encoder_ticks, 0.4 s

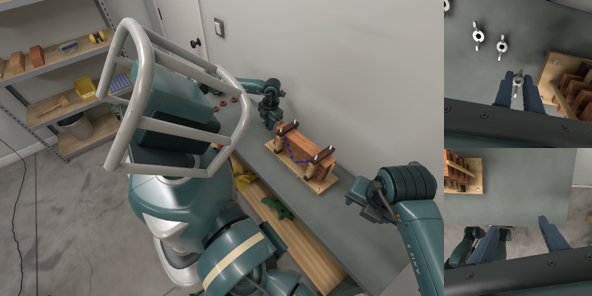R joints 117 74 -93 127 -80 92 39, 376 -278 218, 25 7 -97, 26 -97 0, 64. L joints 84 43 -88 93 -95 88 49, 499 212 57, 1 0 -100, -1 -100 0, 17. Torso joints 401. Base. Camera 6 -294 750, 27 59 -76, 84 -53 -11
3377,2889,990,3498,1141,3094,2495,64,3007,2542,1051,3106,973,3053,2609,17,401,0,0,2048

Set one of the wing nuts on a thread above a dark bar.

3377,2889,990,3498,1141,3094,2495,64,3034,2542,1067,3108,995,3087,2609,0,401,0,0,2048
